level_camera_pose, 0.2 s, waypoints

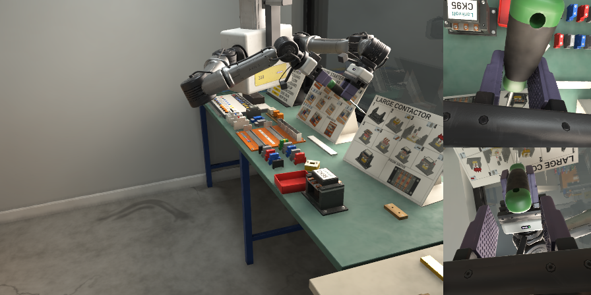R 325 353 1340, 75 65 12, -16 0 99, 50. L 407 418 1354, -60 80 -9, -15 0 99, 30. Base. Camera 763, -3 40 92, 100 7 0
R581588585575565512484500599050 L602605589440580491485500599030 B500500500

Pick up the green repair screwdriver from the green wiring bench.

R584591586575565512484500599050 L602604589440580491485500599000
